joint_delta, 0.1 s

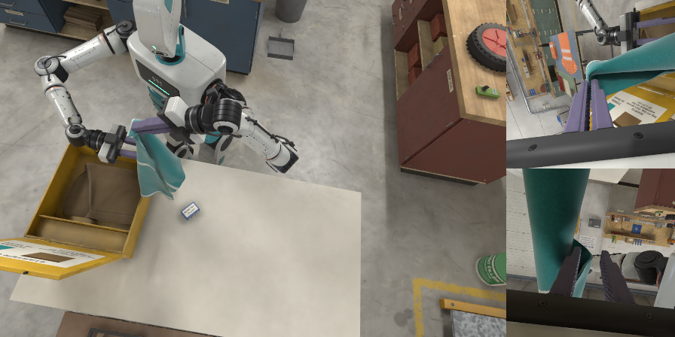R joints 82 24 -87 94 -16 48 -84, 339 155 355, -46 88 -10, -88 -47 0, 32. L joints 131 68 -70 96 135 -84 -99, 381 208 630, 41 -76 -50, -24 44 -87, 4. Torso joints 397. Base. Camera 586 634 1330, -39 -17 -90, -60 79 11

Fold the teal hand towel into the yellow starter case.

R500496501492500503500500 L500500500500500500499496 B500500500
